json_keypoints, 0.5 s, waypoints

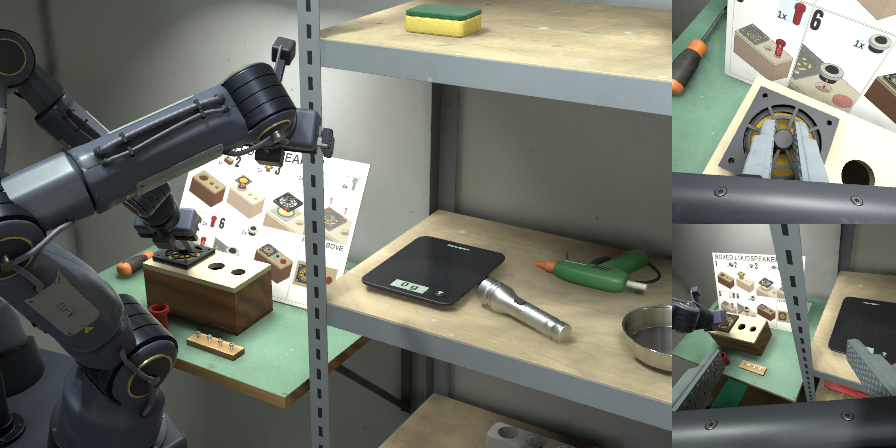R 298 -283 480, 72 48 -50, 51 -86 -9, 110. L 522 187 128, 60 29 -74, 44 -90 0, 16. Base. Camera -610 -1095 876, 72 57 -39, 62 -79 -2
{"right": {"points": [211.7, -341.1, 539.8, 265.1, -227.5, 486.2, 331.3, -338.7, 474.1]}, "left": {"points": [449.8, 151.5, 217.3, 529.8, 170.7, 128.1, 513.8, 203.0, 127.9]}, "base": [0.0, 0.0, 0.000]}

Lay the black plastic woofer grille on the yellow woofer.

{"right": {"points": [210.9, -340.9, 539.8, 264.4, -227.4, 486.2, 330.6, -338.6, 474.3]}, "left": {"points": [448.7, 151.7, 216.9, 532.0, 163.6, 127.8, 510.3, 208.7, 127.6]}, "base": [0.4, -0.1, -0.001]}
